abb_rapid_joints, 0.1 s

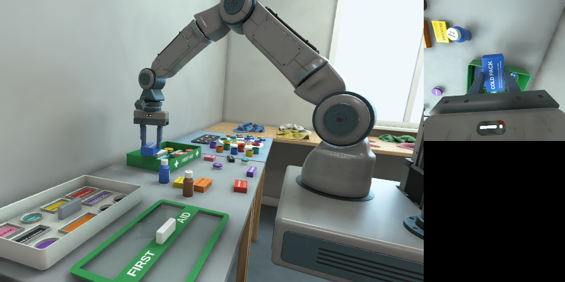R joints 16 43 9 87 -8 51 -110, 631 -104 899, 0 0 -100, 97 26 0, 43. Torso joints 507. Base. Camera 155 600 1097, 33 -92 -20, -94 -35 6
MoveAbsJ [16.2,42.6,9.0,86.6,-7.6,51.2,-109.8], vmax, fine, tool0;
g_MoveTo 43.3;
Set_torso [506.6];
Set_base [0.0,0.0,0.0];

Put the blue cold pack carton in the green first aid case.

MoveAbsJ [19.3,41.3,6.1,90.0,-5.1,49.0,-103.6], vmax, fine, tool0;
g_MoveTo 41.3;
